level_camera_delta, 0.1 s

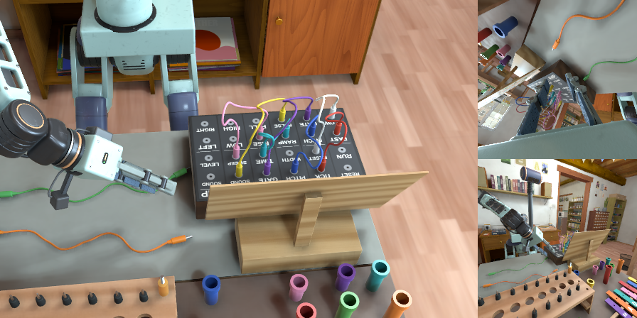R -113 804 618, 66 72 21, -72 53 45, 42. Base. Camera 933, 4 76 65, 100 -5 0

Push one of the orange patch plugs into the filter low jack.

R500517480524520500500 B500500500
